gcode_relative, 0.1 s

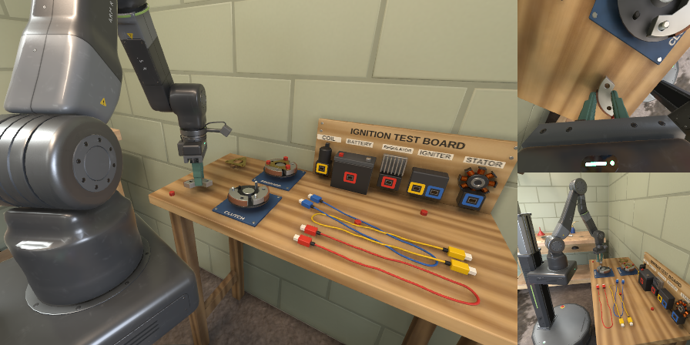R 367 167 41, 0 0 -100, -67 -74 0, 27. Camera 39 -382 354, 66 62 -43, 69 -72 1

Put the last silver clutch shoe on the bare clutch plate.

G91 G1 X3.9 Y-7.0 Z16.1 A0.0 B0.0 C0.0 S0.3
